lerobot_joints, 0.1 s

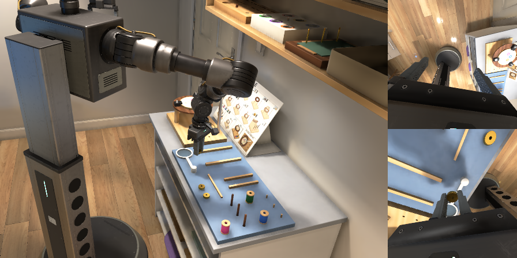R joints 73 75 -114 129 -58 -28 -132, 274 -431 103, 0 0 -100, -100 3 0, 25. L joints 143 31 -117 122 -68 39 -157, 421 221 498, 0 0 -100, 42 -91 0, 110. Torso joints 846. Base. Camera -809 -1057 930, 74 45 -50, 54 -84 5
{"right_j1.pos": 72.9, "right_j2.pos": 75.2, "right_j3.pos": -114.4, "right_j4.pos": 128.7, "right_j5.pos": -58.3, "right_j6.pos": -28.0, "right_j7.pos": -131.6, "right_grip.pos": 22, "left_j1.pos": 143.3, "left_j2.pos": 31.1, "left_j3.pos": -117.2, "left_j4.pos": 122.1, "left_j5.pos": -68.5, "left_j6.pos": 39.1, "left_j7.pos": -157.4, "left_grip.pos": 100, "t1.pos": 845.7, "forward.pos": 0.0, "left.pos": 0.0, "turn_left.pos": 0.0}

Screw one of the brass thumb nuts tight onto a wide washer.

{"right_j1.pos": 76.7, "right_j2.pos": 67.6, "right_j3.pos": -111.6, "right_j4.pos": 126.9, "right_j5.pos": -64.6, "right_j6.pos": -23.9, "right_j7.pos": -126.7, "right_grip.pos": 0, "left_j1.pos": 143.3, "left_j2.pos": 31.2, "left_j3.pos": -117.2, "left_j4.pos": 122.2, "left_j5.pos": -68.4, "left_j6.pos": 39.1, "left_j7.pos": -157.4, "left_grip.pos": 100, "t1.pos": 845.8, "forward.pos": 0.0, "left.pos": -0.1, "turn_left.pos": 0.0}
